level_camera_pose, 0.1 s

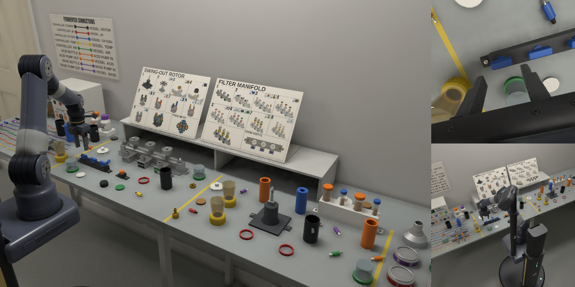R -647 762 1586, -1 100 0, 84 0 -54, 52. Base. Camera 853, 0 43 90, 100 1 0
R338690646499600500584500446052 B500500500

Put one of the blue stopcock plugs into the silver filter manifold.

R338692646500600500584500445052
